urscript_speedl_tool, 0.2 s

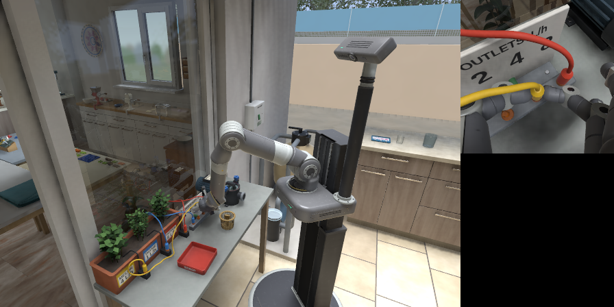R -174 950 1309, -35 70 63, 88 1 47, 10, tips 0 -18 157, 30 95 175, 0 16 160, -30 95 176. Base. Camera 1018, 0 41 91, 100 1 0

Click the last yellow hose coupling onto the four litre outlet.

speedl(in_tool([-0.022, 0.000, 0.025, 0.00, 0.00, 0.00]), a=5)
rq_move(255)
set_thumb([0.000, 0.000, 0.000])
set_index([0.000, 0.000, 0.000])
set_middle([0.000, 0.000, 0.000])
set_ring([0.000, 0.000, 0.000])
set_base([0.000, 0.000, 0.00])
